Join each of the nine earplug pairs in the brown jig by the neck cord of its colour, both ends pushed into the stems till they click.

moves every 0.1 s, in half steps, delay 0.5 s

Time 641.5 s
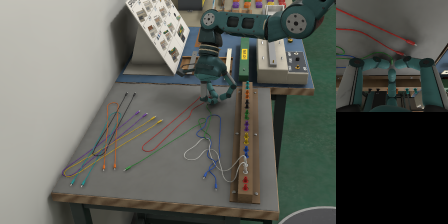C533 R531673521523597496564488576014t500485636i513508637m487507636e582601500

hold
Rt500504500i496498500m504498500
Rt500504500i496498500m505497499
Rt500500499i499499499m502499498
Rt500502498i497498497m505497496
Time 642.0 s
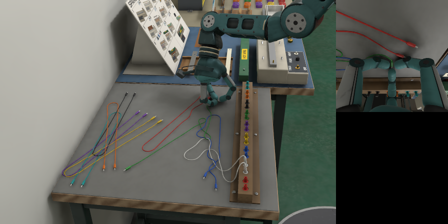C533 R531674521522597496564489576013t500485636i513507636m487507636e582600500

Ri496498497
Rt500503498
Rt500503498i495497497
Rt500504498m504498497
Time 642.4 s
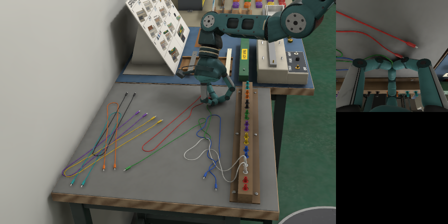C533 R531674521522597496564489576005t500490636i509505636m490506637e582600500

Ri494496496m504497497
hold
hold
R500492500
